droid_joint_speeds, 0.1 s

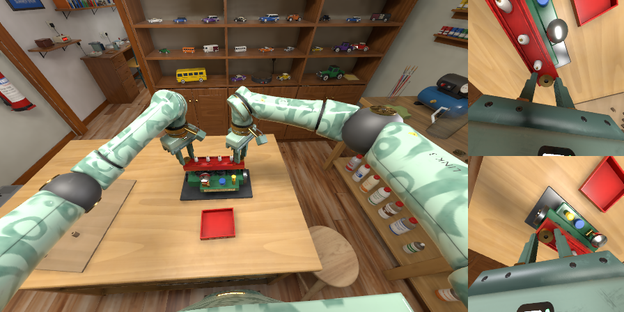R joints 90 14 -92 73 -125 103 157, 530 -56 171, -1 0 -100, -76 65 1, 33. L joints 65 19 -51 80 110 -141 -30, 534 143 171, 0 0 -100, -77 64 0, 34. Torso joints 392. Base. Camera 129 -5 590, 69 -5 -72, -7 -100 0

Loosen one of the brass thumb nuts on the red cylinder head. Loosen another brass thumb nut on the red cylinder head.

[0.00, 0.01, 0.01, 0.04, -0.01, 0.02, 0.12, 0.97, -0.02, 0.01, 0.02, 0.02, 0.01, 0.00, -0.14, 0.99, 0.001, 0.000, 0.000, 0.00]
